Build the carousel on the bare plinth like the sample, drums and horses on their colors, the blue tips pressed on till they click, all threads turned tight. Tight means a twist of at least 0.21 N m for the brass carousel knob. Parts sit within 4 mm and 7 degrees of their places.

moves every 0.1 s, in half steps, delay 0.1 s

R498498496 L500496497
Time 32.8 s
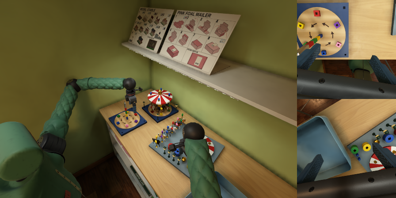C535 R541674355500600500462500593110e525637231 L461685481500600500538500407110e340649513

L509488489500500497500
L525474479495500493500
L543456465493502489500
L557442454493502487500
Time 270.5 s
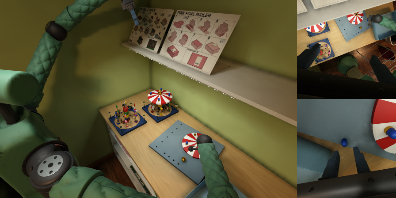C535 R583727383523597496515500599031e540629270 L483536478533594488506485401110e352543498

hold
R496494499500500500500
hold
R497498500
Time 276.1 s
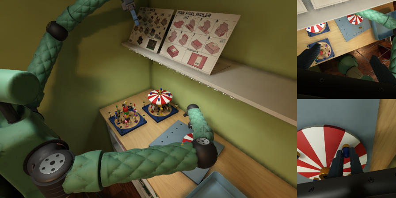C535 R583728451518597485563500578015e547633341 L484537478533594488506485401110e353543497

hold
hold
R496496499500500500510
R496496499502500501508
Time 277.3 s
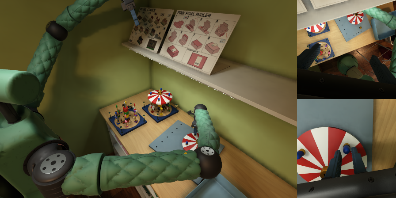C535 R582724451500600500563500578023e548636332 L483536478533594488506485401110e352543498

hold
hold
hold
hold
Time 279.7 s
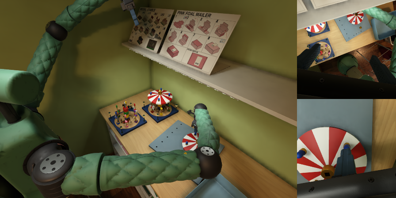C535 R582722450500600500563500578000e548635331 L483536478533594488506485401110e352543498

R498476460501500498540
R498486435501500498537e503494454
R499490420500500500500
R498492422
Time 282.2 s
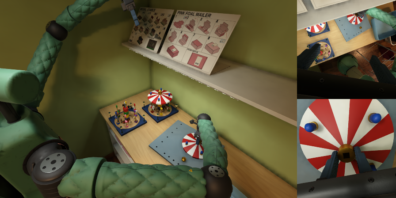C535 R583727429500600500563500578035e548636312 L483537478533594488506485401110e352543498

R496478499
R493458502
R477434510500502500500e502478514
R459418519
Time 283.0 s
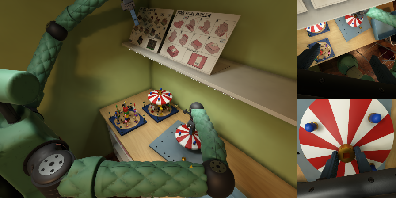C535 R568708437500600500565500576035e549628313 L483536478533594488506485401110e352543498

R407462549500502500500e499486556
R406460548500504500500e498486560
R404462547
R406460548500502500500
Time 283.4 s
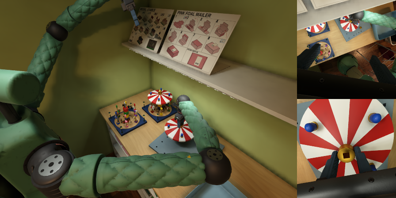C535 R545699449501600500567500575035e549624324 L483537478533594488506485401110e353544497

R406460548500502500500
R406462548500502500500
R407462549500504500500e491490572
R407462549e489486575
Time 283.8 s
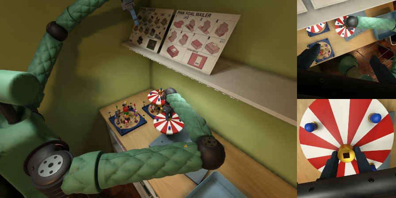C535 R525692460501600499568500573035e547621336 L483537478533594488506485401110e353543497

R407462546500502500500e486486576
R404462547500502500500e484492574
R407460546500504500500e481492579
R407460549e478484579
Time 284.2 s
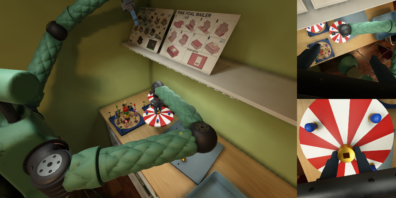C535 R508685469501600499569500572035e545618347 L483537478533594488506485401110e352543498

R407462549502502501500
R405460549502502501500
R407462546500504500500
R407462546
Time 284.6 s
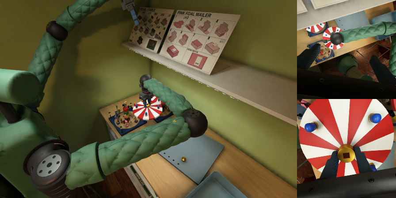C535 R488678480500600500571500570035e540613362 L483537478533594488506485401110e353543497

R406462548500502500500e460484586
R407462546500502500500e458482582
R410462546500502500500e454488584
R407462546500504500500e451488581
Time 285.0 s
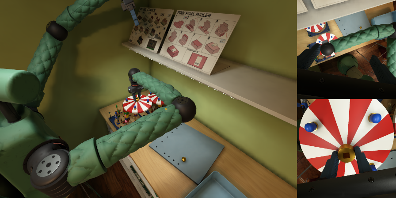C535 R468670490500600499572500569035e532608379 L483537478533594488506485401110e353543497

R406462548
R409468548503502500500
R416498541502502501500
R432530531500502500500
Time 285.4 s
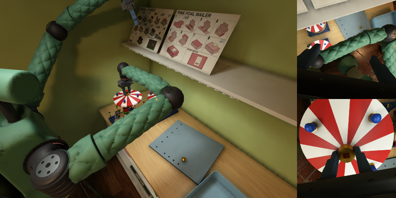C535 R448664501500600500574500567035e521604395 L483536479533594488506485401110e353543497

R462544516500502500500
R489538504
R501522496
hold
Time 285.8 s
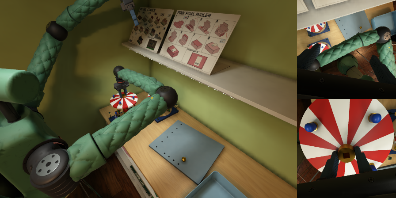C535 R441673505500600499575500566035e516608403 L483537479533594488506485401110e353543497

hold
hold
hold
hold
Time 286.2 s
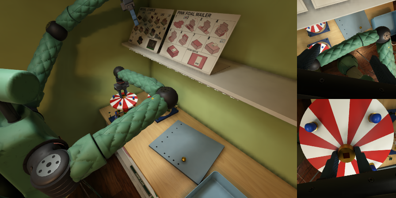C535 R441673504500600500575500566035e516609403 L483536479533594488506485401110e353543497

R502496497
R504496495
hold
R501496496
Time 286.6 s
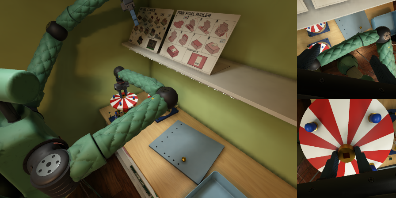C535 R442673504500600499575500566035e516609403 L483537479533594488506485401110e353543497

hold
hold
R500508497
R501520496
R501526496
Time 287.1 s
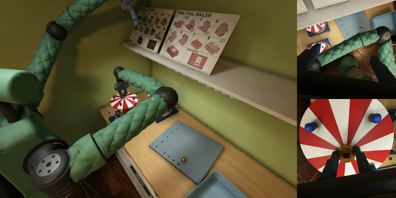C535 R442674504500600499575500566035e516609403 L483536479533594488506485401110e353543497

R501522496
R501518496
R500510497
R500502497
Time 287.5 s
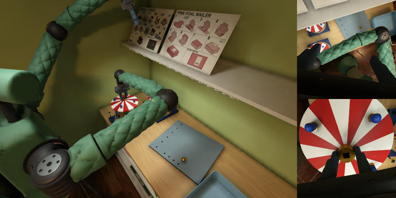C535 R442680504500600499575500566035e517612403 L483537479533594488506485401110e353543497

hold
hold
hold
R500512497
R500528497
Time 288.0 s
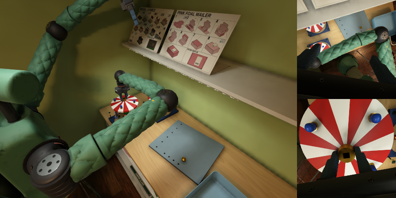C535 R442681504500600499575500566035e517613404 L483536479533594488506485401110e353543497

R501538496e497524508
R500538497
R498530496
R498516496
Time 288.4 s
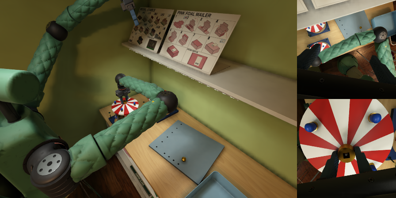C535 R442689504500600499575500566035e517616404 L483537479533594488506485401110e353543497

R500502497
hold
R501498496
hold
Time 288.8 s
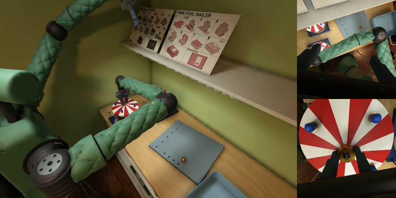C535 R442691504500600499575500566035e517618404 L483536479533594488506485401110e353543497

R500498497500500500519
hold
hold
hold
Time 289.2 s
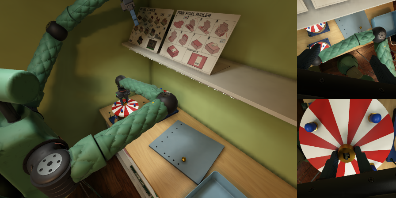C535 R442692504500600499575500566054e517618404 L483537479533594488506485401110e353543497

R500494497
R500476497
R502454494
R512430484500494500500
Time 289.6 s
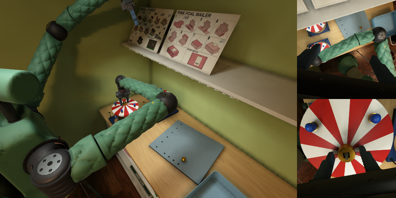C535 R442689504500600499575500566054e517615404 L483537479533594488506485401110e353543497

R525422471500486500500
R549448452500480500500
R565490434500476500492
R576518427500474500500
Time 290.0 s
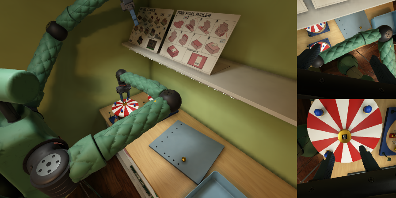C535 R447677499501600500568500573054e522610397 L482536479533593488506485401110e353543497

R573528428500476500500e550526424
R573534428500476500500e546524422
R570532428500476500500e543524420
R571532426500474500500
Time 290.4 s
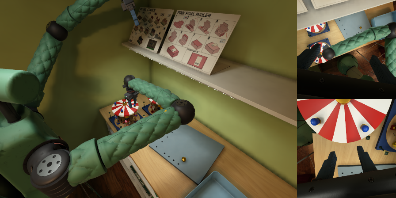C535 R464683483500600500553499585046e533614379 L483537478533594488506485401110e353543497

R569530429500476500500
R572530429498476499500
R573532428498476499500
R572532429500476500500e523524419
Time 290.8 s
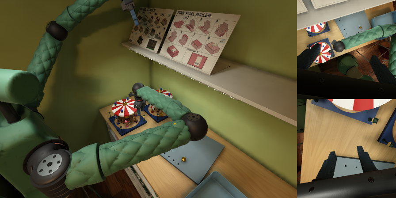C535 R482691466501600500534499594046e543620354 L483536478533594488506485401110e353543497

R572532429500476500500e520516417
R570530431500474500500
R572530429500474500500
R569530432498476499500
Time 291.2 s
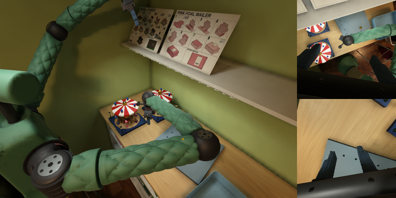C535 R496698452500600501518499598046e547622338 L483537478533594488506485401110e353543497

R570534428498476499500
R569532429500476500500e504514421
R569528432500476500500
R570530431498476499500
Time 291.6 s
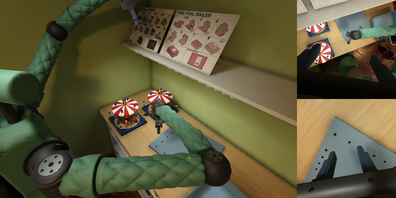C535 R512705437500600501500499600046e549625318 L483537478533594488506485401110e353543497

R570532431498476499500
R570532431500476500500
R570530431500474500500e493508435
R572530429498474499500e490508441
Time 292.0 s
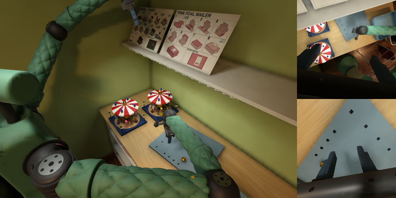C535 R528713422500600500481499598046e548629300 L483537478533594488506485401110e353543498

R569528432498476499500e490510449
R570530431500476500500e488512447
R565532434501478498500e489508453
R546536452501484498500e493512474
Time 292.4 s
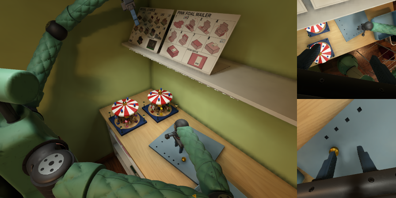C535 R546721405499600500461500592046e544630281 L483537478533594488506485401110e352543498

R527534473498490499500
R509522489
hold
R497496500
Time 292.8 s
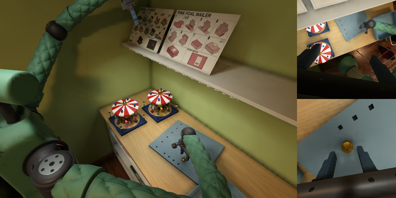C535 R551727400500600500455500589046e543631280 L483537478533594488506485401110e352543498

hold
hold
hold
R494496501
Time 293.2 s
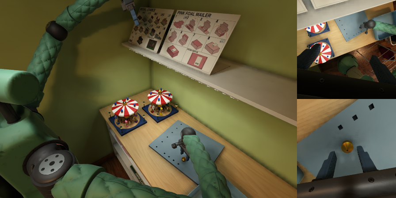C535 R552727399500600500455500589046e543631279 L483537478533594488506485401110e352543498

hold
hold
hold
hold
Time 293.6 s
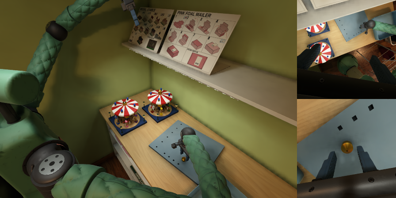C535 R551727400500600500455500589046e543631280 L483537478533594488506485401110e352543498

hold
R497516500
R497536500502498501500
R497540500
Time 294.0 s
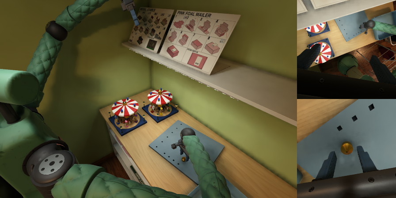C535 R551730400500600500455500589046e544632280 L483536478533594488506485401110e352543498

R498530503
R497516500
hold
hold
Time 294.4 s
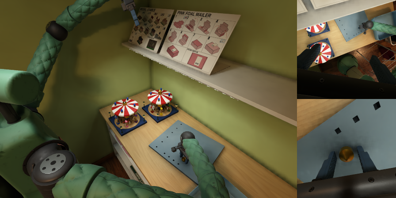C535 R551736400499600500454499589046e544634282 L483537478533594488506485401110e352543498

R497496500501500498460
R497496500500500500460
R497496500500500500460
R497496500500500500462
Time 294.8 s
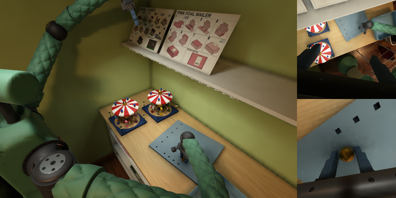C535 R551736400499600501454499589030e544634282 L483536478533594488506485401110e352543498

hold
hold
R497494500
R493480502
R487462510498496499500
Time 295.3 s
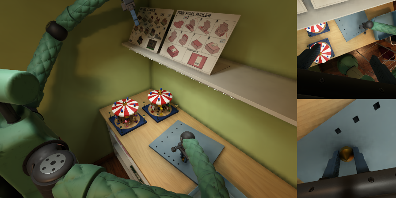C535 R551736400499600501454499589029e544634282 L483537478533594488506485401110e352543498

R464454533498490499500
R438454556500484500500e515488558
R424454570500480500500
R424456573500478500500
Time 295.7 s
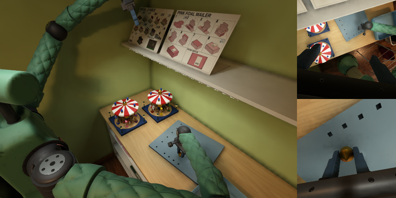C535 R542727409500600500447500585029e546631290 L483537478533594488506485401110e352544498

R423460572500480500500
R420460572500480500500e512492591
R421460570500480500500e509488594
R421460570500478500500e508488590
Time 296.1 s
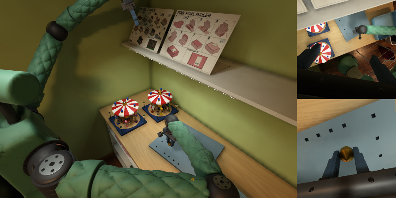C535 R527720423500600500436500576029e548630303 L483537478533594488506485401110e353543498

R420460572500478500500e504494592
R423458572502480501500e500494597
R423460572502480501500e495492600
R423460572500480500500e493490599
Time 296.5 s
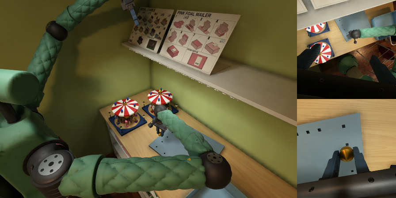C535 R509710440499600500423499564029e548626326 L483536478533594488506485401110e353543498

R423460572500480500500e489488601
R420456575501478498500
R420458572501478498500
R420460572500480500500
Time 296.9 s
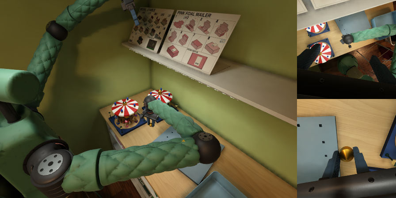C535 R495703454500600500415500553029e546623342 L483536478533594488506485401110e353542498

R422458573500480500500e472486600
R422460573500478500500e466486604
R420460572500478500500e462492603
R421458570502480501500e460492596
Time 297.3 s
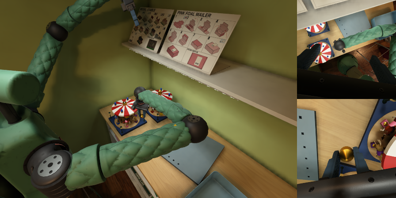C535 R477695470500600500407500538029e540619363 L483537478533594488506485401110e353543497

R423462569502480501500e455496595
R423458572501480498500e451490594
R422460573501480498500e445490595
R423462569500480500500e444496591
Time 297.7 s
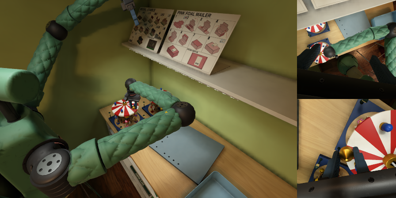C535 R461687486500600500403500523029e531615383 L483536478533594488506485401110e353542498

R425458568502480501500e443492582
R429466564502480501500
R453492540500486500500
R478512518
